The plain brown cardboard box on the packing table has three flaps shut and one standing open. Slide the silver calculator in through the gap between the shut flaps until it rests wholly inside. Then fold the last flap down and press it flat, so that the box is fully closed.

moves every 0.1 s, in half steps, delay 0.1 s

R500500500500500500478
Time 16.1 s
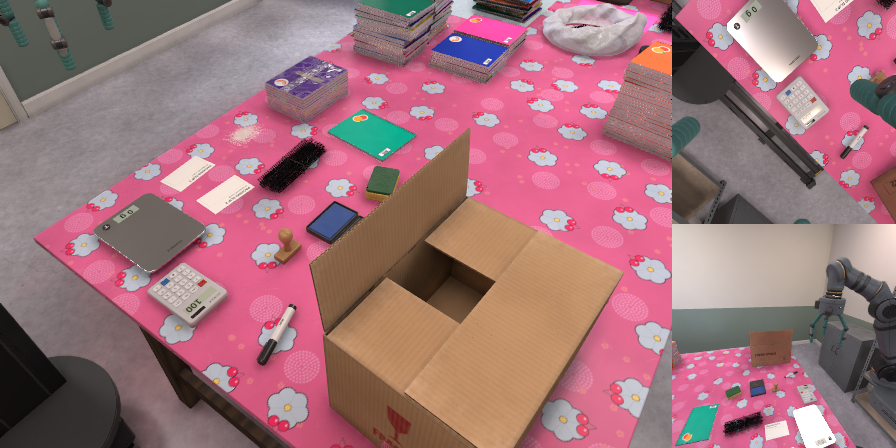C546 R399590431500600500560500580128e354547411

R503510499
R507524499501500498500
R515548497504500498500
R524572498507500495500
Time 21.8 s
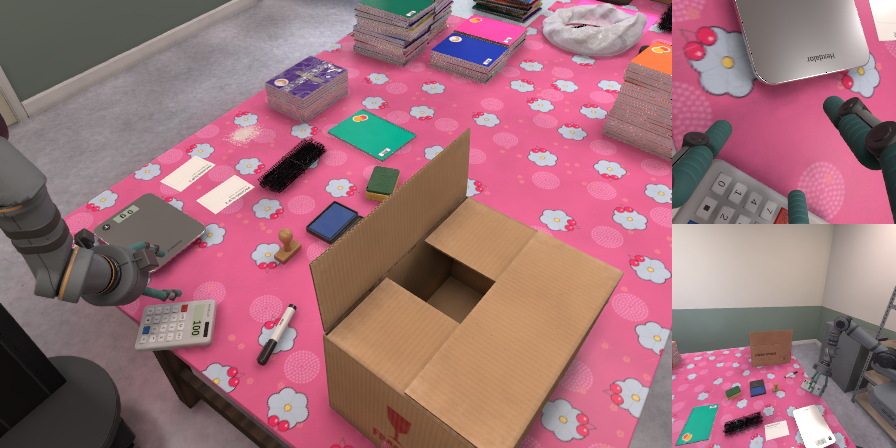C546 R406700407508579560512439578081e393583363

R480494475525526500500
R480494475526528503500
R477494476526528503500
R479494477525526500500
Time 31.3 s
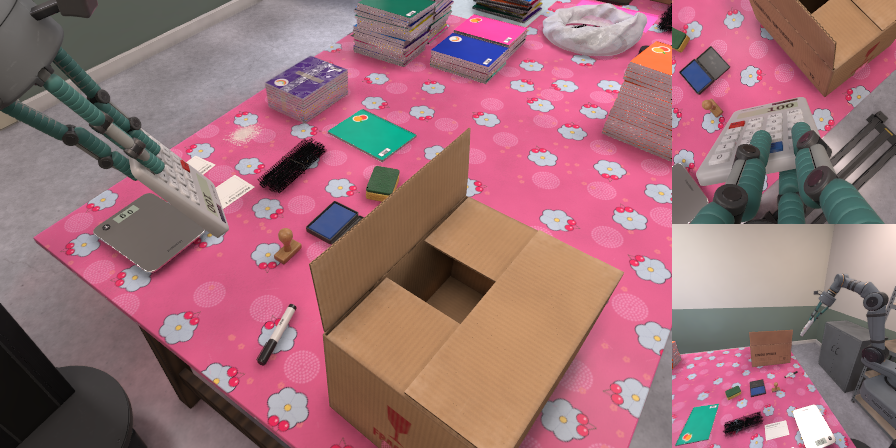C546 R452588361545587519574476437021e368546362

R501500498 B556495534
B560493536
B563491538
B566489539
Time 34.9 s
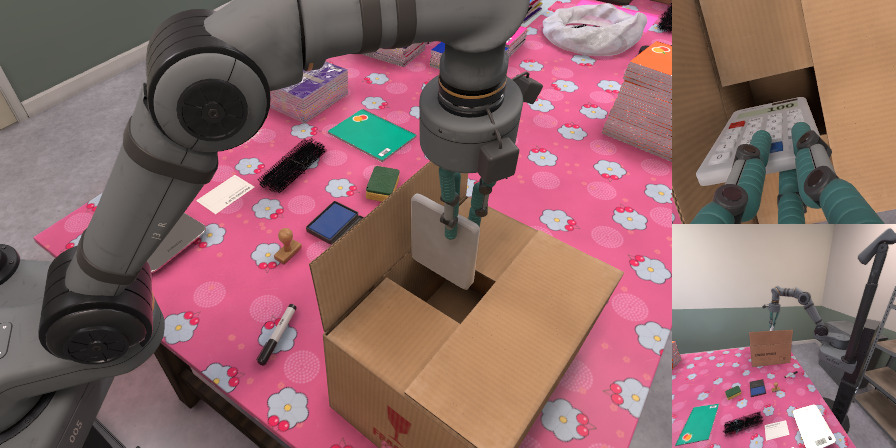C546 R538624367509599510598493479021e474556342

R511572513492500507500
R510576510492500507500
R508580509494500506500
R506582506494500506500
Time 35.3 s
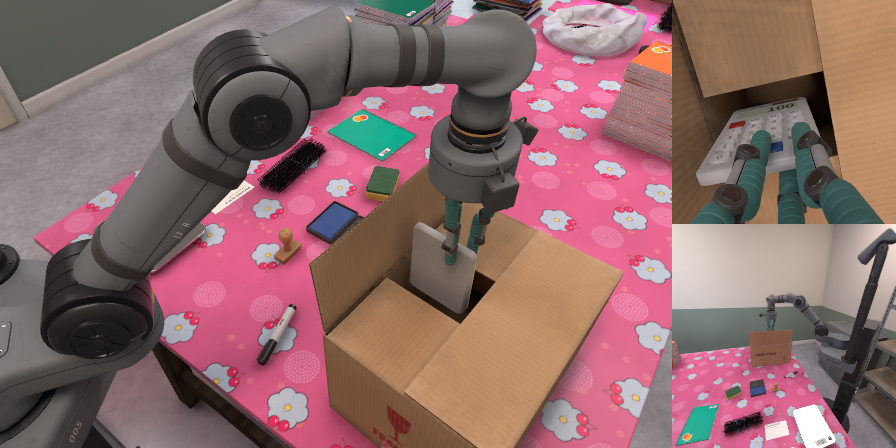C546 R541643370503600503598498480021e483565349

R503584502
R502584501
R500584500500500500500
R498582499
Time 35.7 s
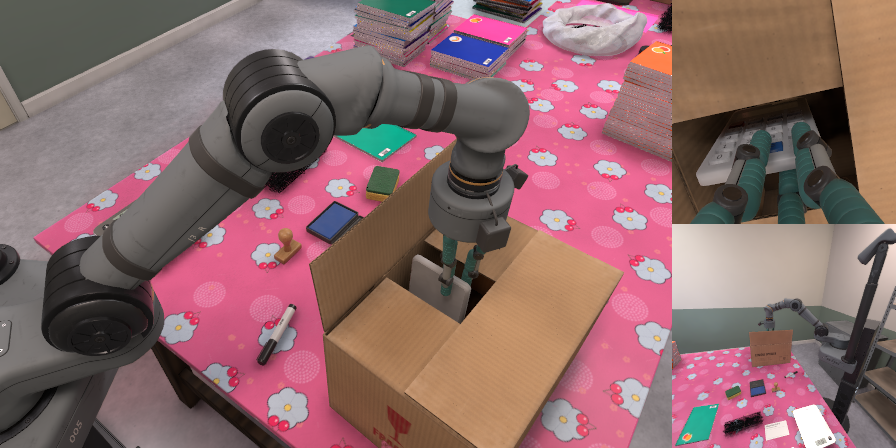C546 R541660371501600502598499480021e487569351

R500576500
R499564502
R497548501
R498534499
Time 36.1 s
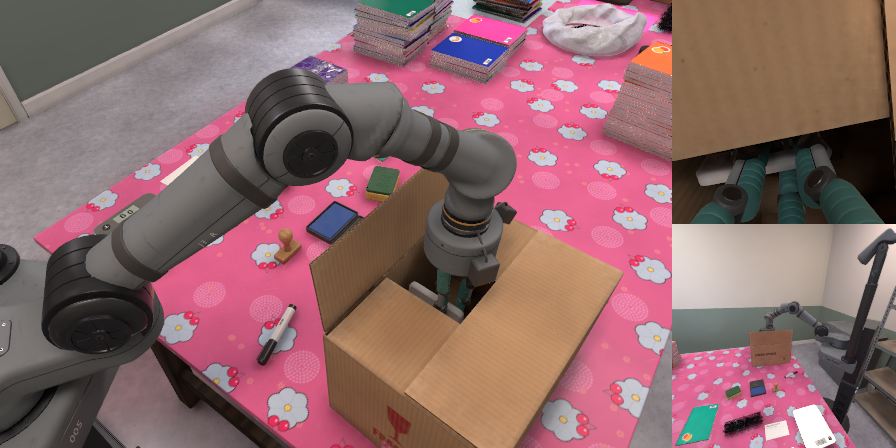C546 R541677371501600501598499480021e491576353

R501522498
R501514498
R500508500
hold
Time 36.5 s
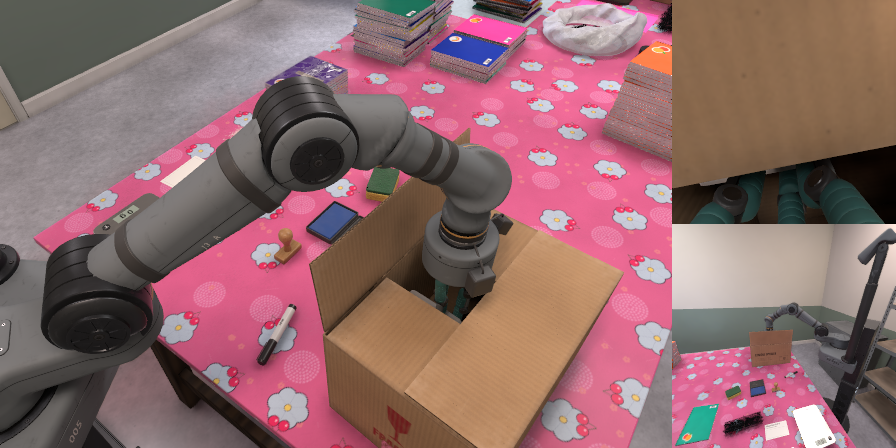C546 R541680371501600502598499479021e492578353

hold
R502500501
hold
hold
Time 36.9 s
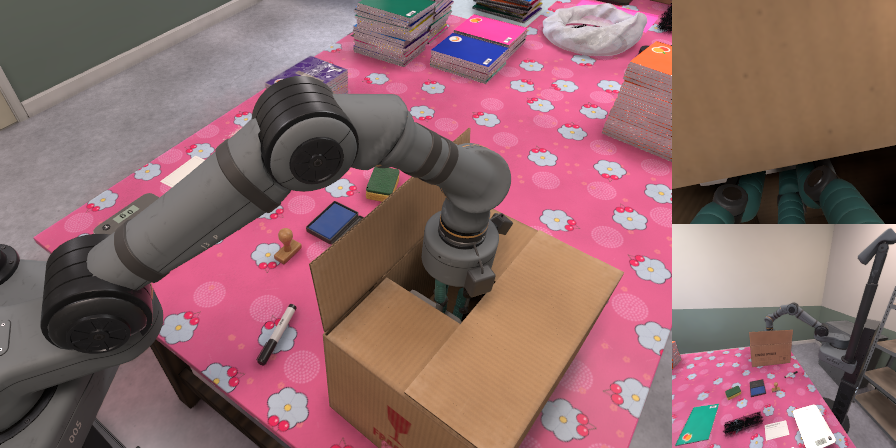C546 R541680371501600501598499479021e492578353

hold
R500502500501500498511
hold
hold
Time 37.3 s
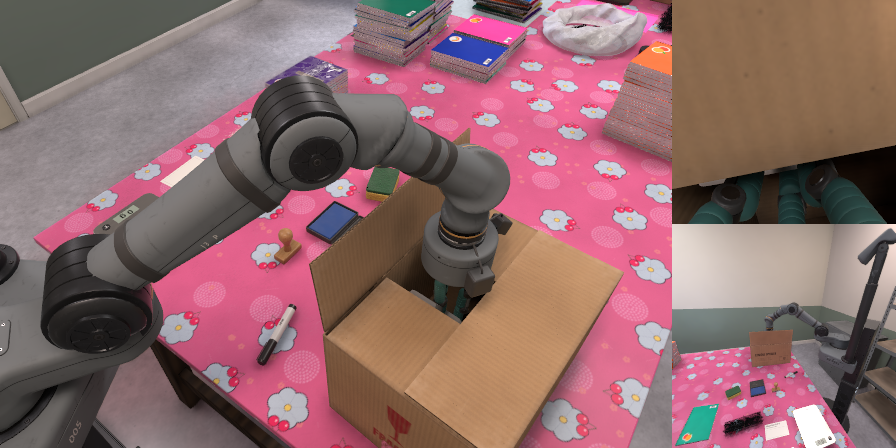C546 R541681371502600502598499479026e492578353

hold
hold
R500492500
R499484497499500502500
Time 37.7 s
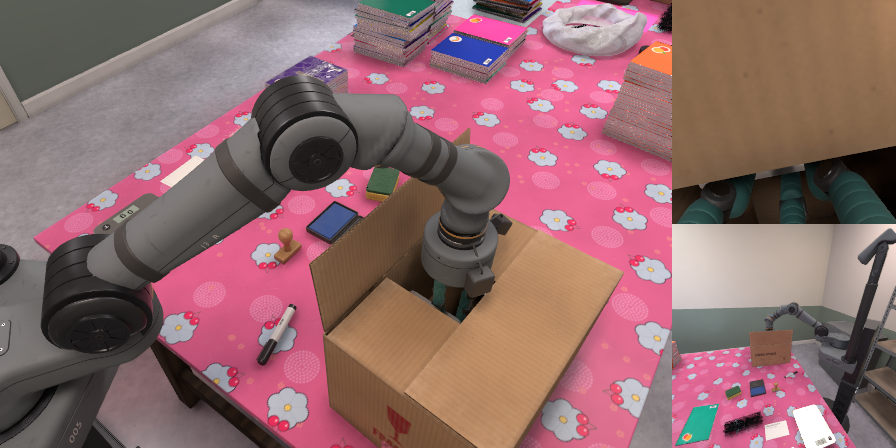C546 R541680371502600502598499479032e492577353

R499464497
R500442500500500500475
R499420502
R499406502
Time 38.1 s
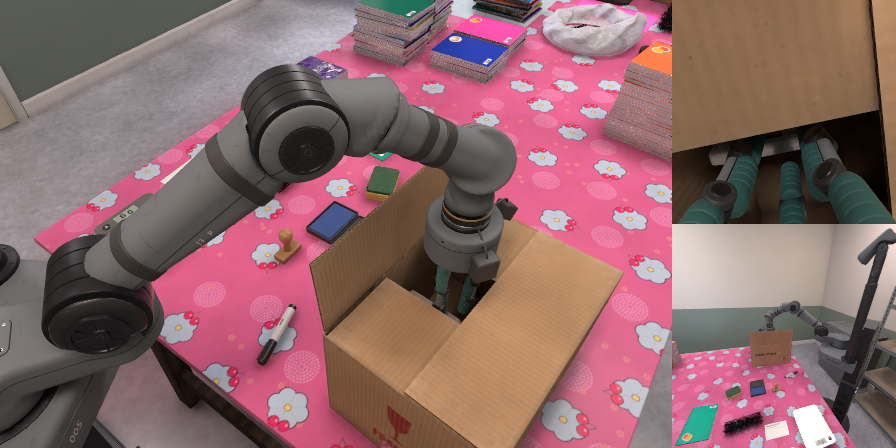C546 R541670371501600501598499479029e490574353

R495396504498500499500
R491394508495500497500
R480396519492500493500
R474398526491500492500
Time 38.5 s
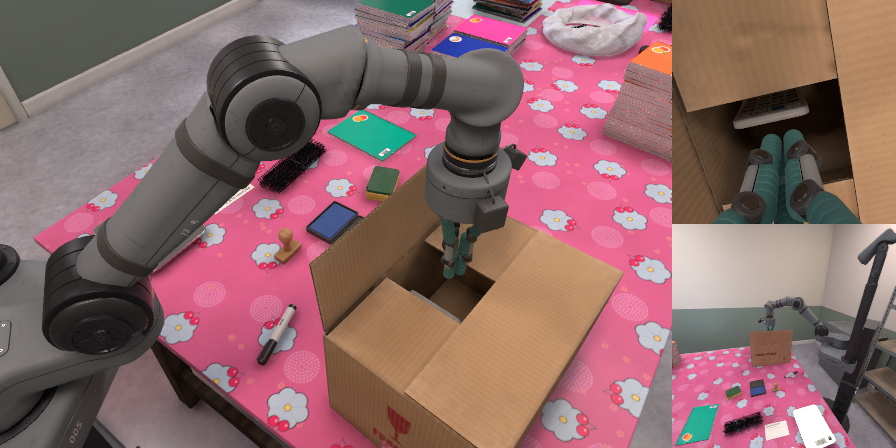C546 R540648372504600499598496479004e483566352

R470398529488500489500
R466400531488500489500
R462408534488500489500
R460418537489500491500
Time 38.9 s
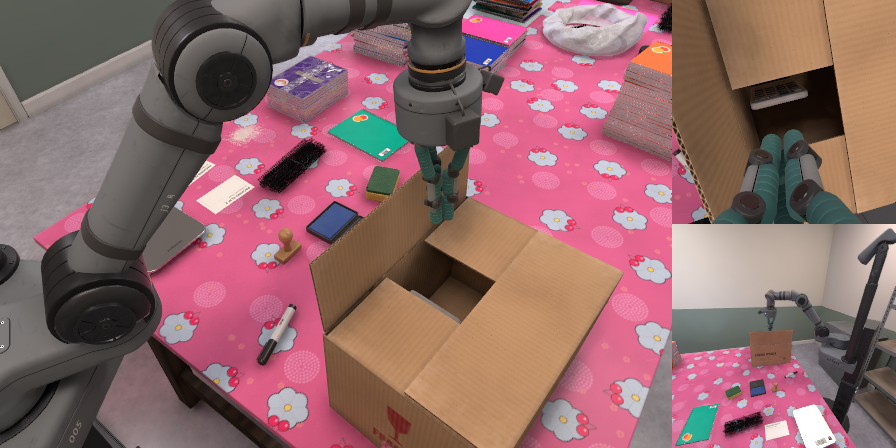C546 R532623379514599491597484480004e470557358

R451442546491500495500
R441470556495500497500
R438496557
R443516553
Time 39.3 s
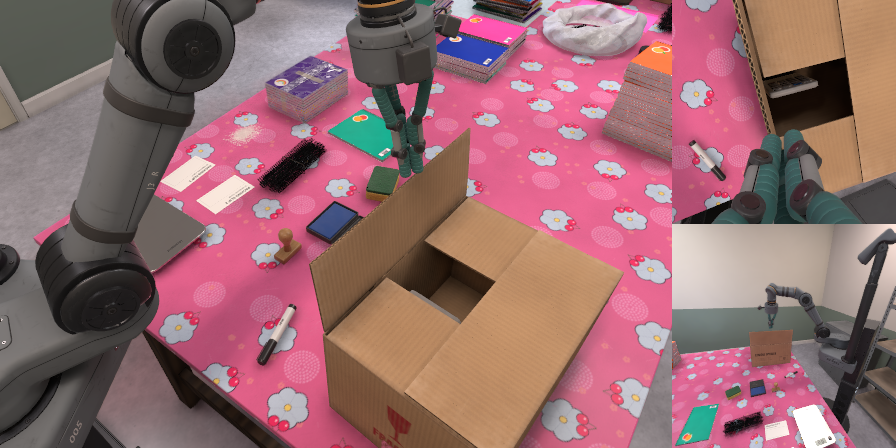C546 R521614388518598487596480481004e463555363

R462542534
R484562516
R504558498
R519536483500500500500
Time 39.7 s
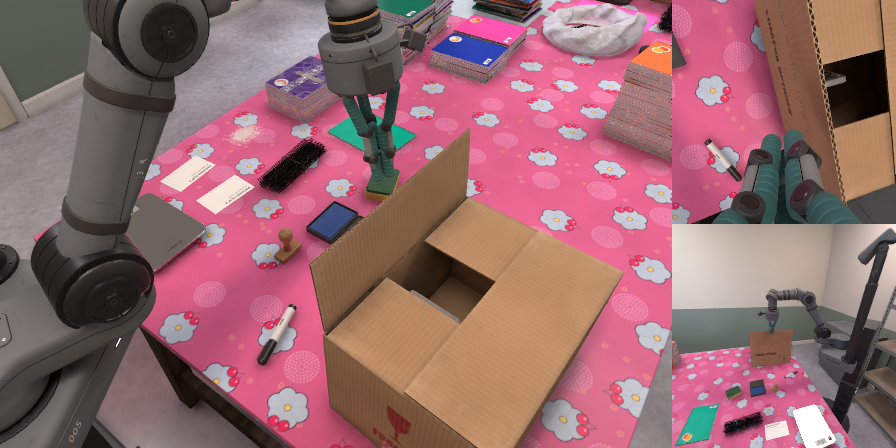C546 R515626394517598486596480481004e458553366

R530514471
R537500463
R540498461
R543502460
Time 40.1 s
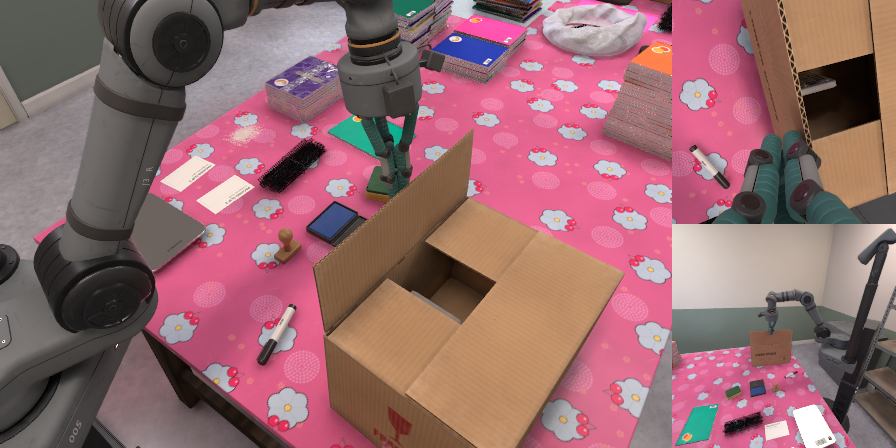C546 R522627387517598487596480481004e462554363

R545510461
R544516463
R542526462
R543536460
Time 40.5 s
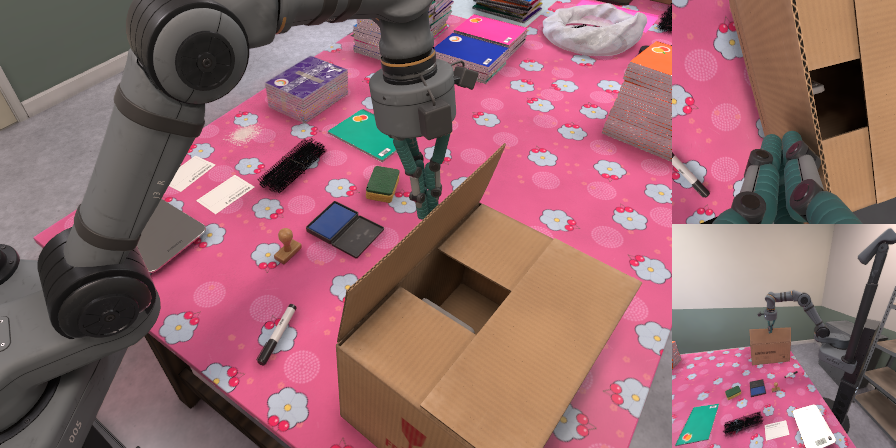C546 R532631379517598487596481481004e469557359

R542544462
R539552464
R533556470
R527556476
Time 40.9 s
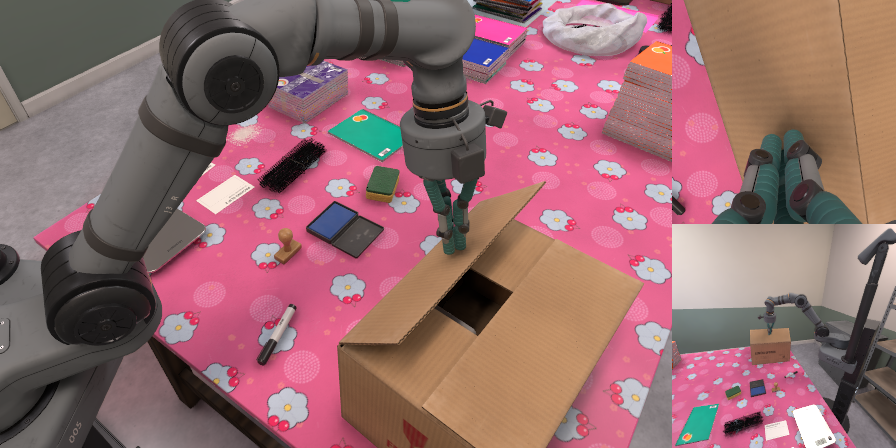C546 R540642371517598486596481481004e476561356

R519548483
R511538488
R508528493
R505522496
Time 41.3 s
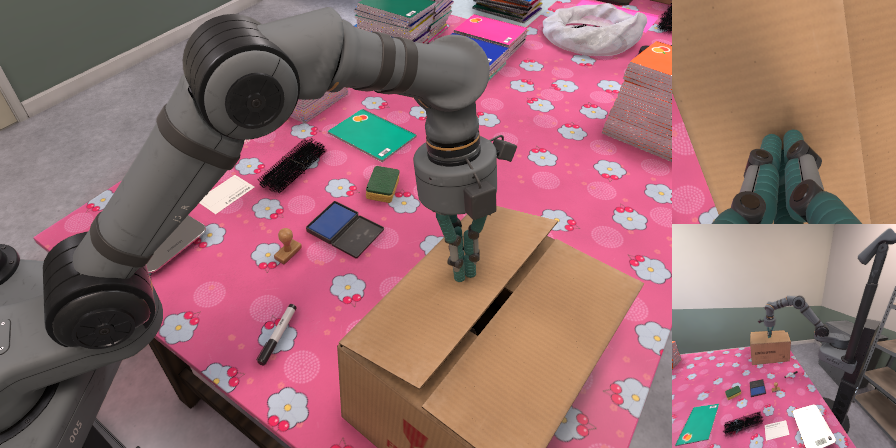C546 R543651368517598487596480481004e479563355

R504516498
R502512497
R501510498
R501508498
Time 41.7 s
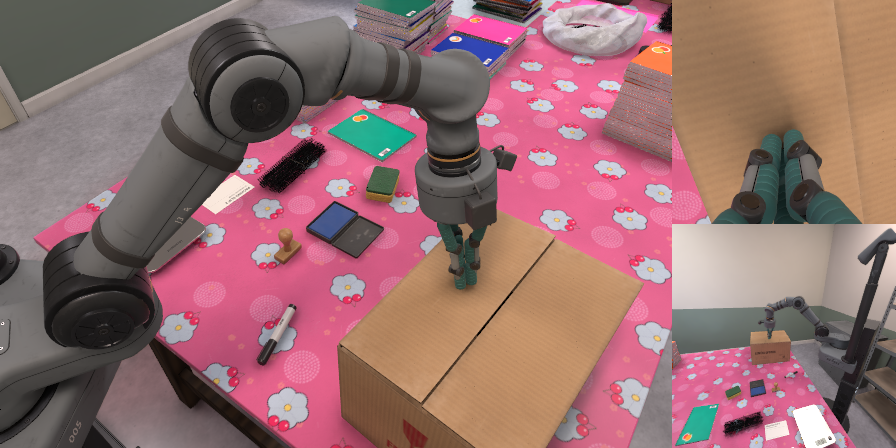C546 R544653368517598487596480481004e480564355

R500506500
R501506498
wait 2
R499494502
R496476502499500502540
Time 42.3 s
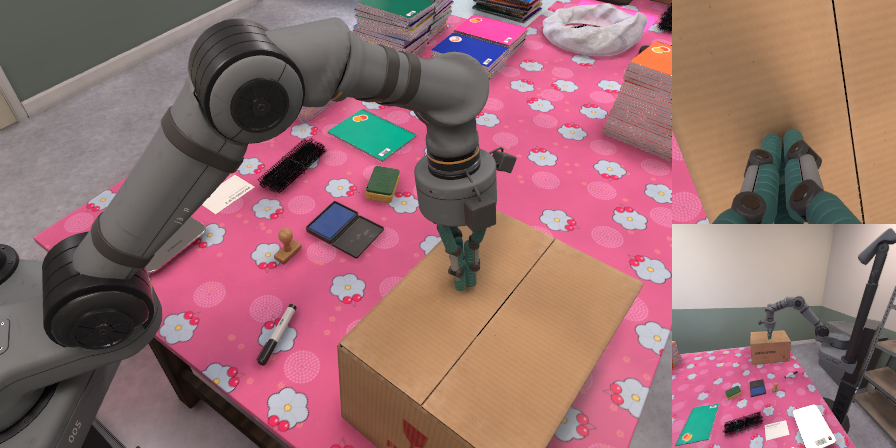C546 R544654368518598487596480481004e480564355

R493448508500500500540
R489426512500500500540
R486416513500500500540
R489420512500500500540
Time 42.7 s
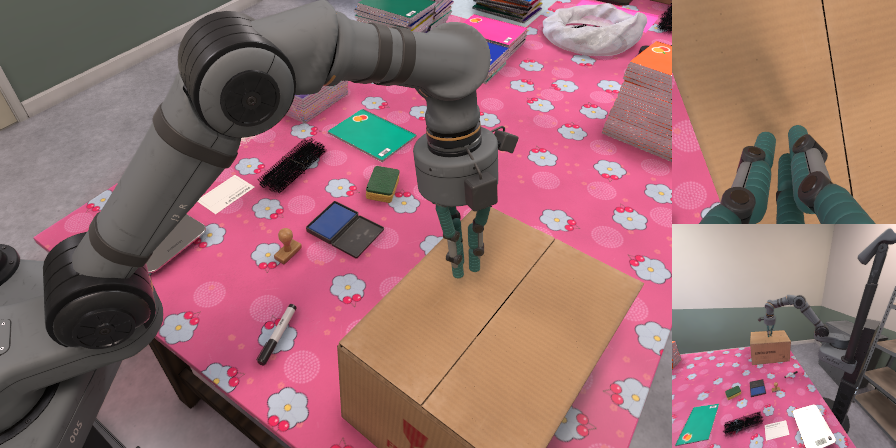C546 R542643369517598487596480481018e477562355

R492442509499500502537
R494464506
R498484503
R499496502
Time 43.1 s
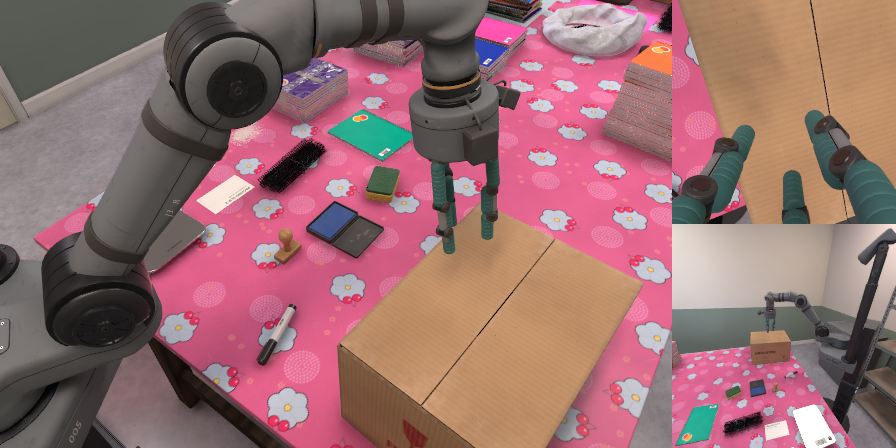C546 R540629371517598487596481481058e475560356

hold
hold
hold
hold
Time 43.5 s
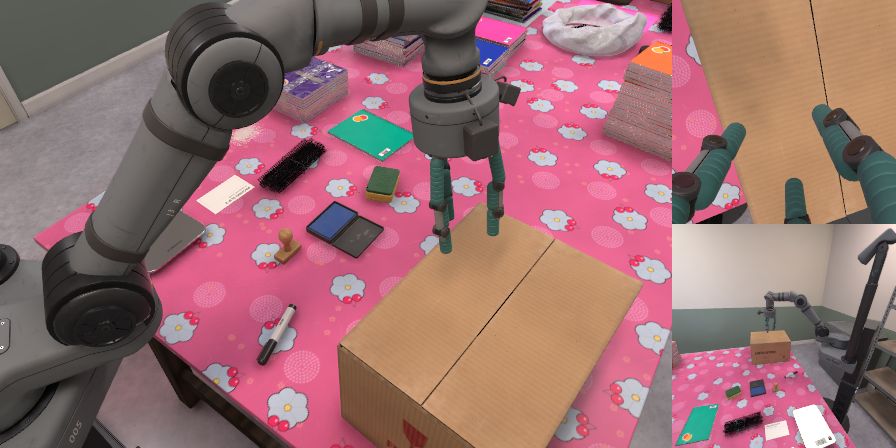C546 R540629371517598487596481481064e475560356

hold
hold
hold
hold
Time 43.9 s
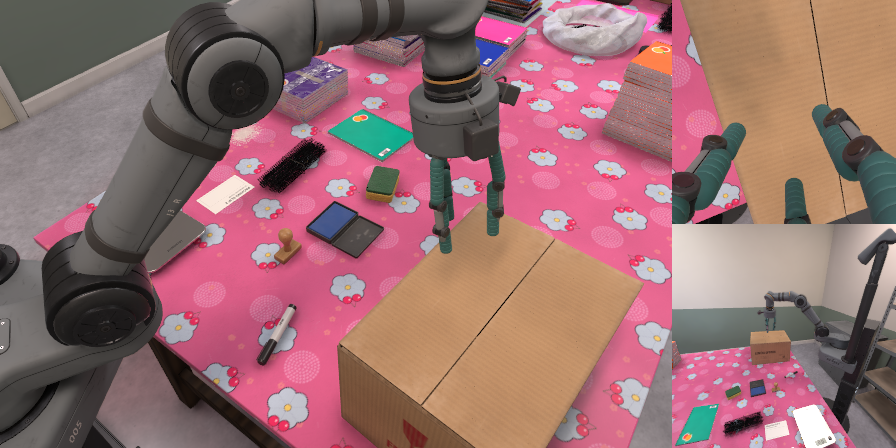C546 R540629371517598487596481481064e475560356

hold
hold
hold
hold
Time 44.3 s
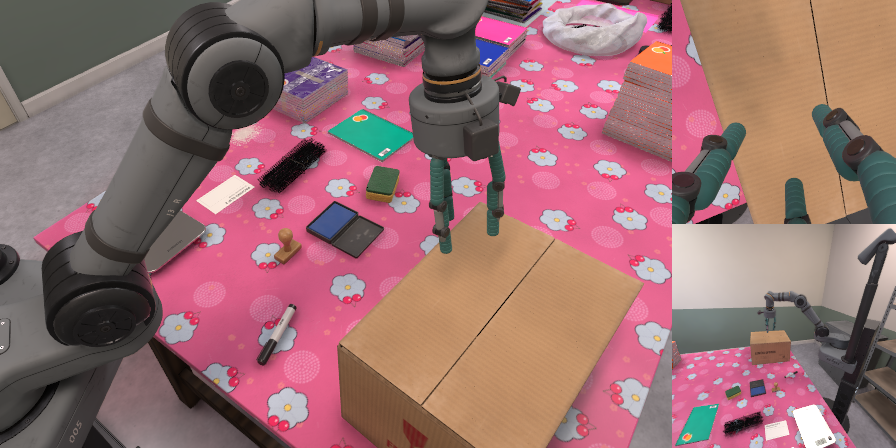C546 R540629371517598487596481481064e475560356

done
